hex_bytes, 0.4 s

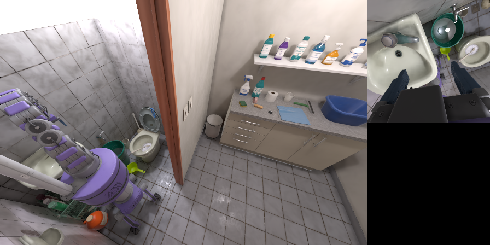R -1100 773 684, 0 100 0, 54 0 84, 94. Base. Camera 1785, -2 73 69, 100 3 0

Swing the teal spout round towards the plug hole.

80D8019B4800800800000800800800
